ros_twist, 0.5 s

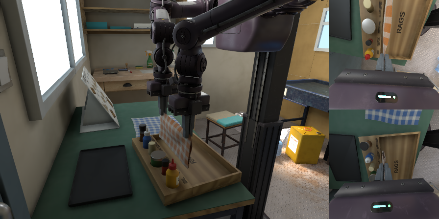R 436 85 176, 0 0 -100, -99 -12 0, 2. L 414 280 176, 0 0 -100, -99 -12 0, 2. Base. Camera 639 803 460, -26 -90 -35, -96 28 0

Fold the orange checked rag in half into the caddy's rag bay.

right_twist: {linear: {x: 0.000, y: -0.002, z: -0.041}, angular: {x: 0.00, y: 0.00, z: 0.00}}
right_gripper: {position: 0.001}
left_twist: {linear: {x: 0.001, y: 0.000, z: -0.042}, angular: {x: 0.00, y: 0.00, z: 0.00}}
left_gripper: {position: 0.000}
cmd_vel: {linear: {x: 0.000, y: -0.001}, angular: {z: -0.001}}
